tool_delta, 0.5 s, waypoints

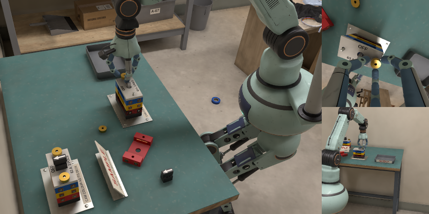R -60 680 887, 0 100 0, -30 1 95, 32, tips 0 -24 147, 21 12 146, -21 12 146. Camera 796, 6 68 74, 100 -9 0

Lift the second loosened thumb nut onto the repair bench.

R500500500500500500490t500503499i497497500m506497500
